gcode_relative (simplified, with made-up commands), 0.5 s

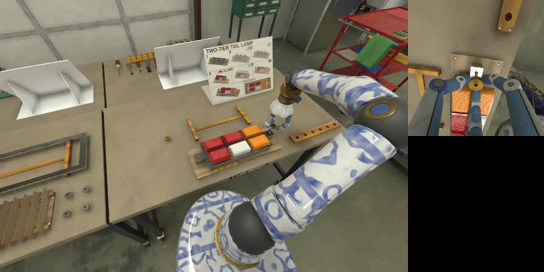R 431 -309 953, 1 0 -100, -96 27 -1, 22, tips 0 -19 146, 16 10 146, -17 10 146. Base. Camera 12 131 1547, 59 -16 -79, -26 -97 0

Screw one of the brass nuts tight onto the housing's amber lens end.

G91 G1 X-1.7 Y2.2 Z-12.2 A0.0 B0.0 C0.0 S7.8
